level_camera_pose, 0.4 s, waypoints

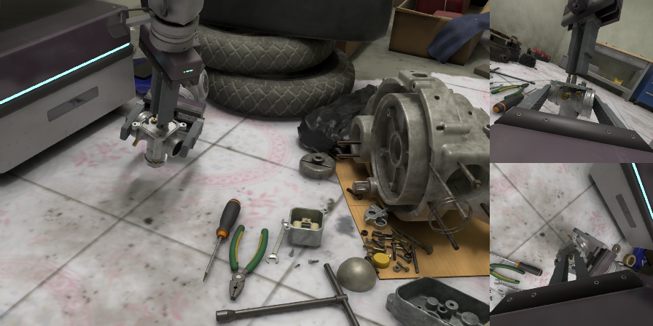R -124 424 825, -17 95 26, -53 -31 79, 16. L -138 481 829, -15 -5 -99, -97 -21 15, 94. Camera 598, 2 53 85, 100 -3 0
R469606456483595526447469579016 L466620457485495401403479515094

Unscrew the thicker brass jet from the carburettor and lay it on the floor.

R469606456483595526521478595016 L466620457485495401403479515084
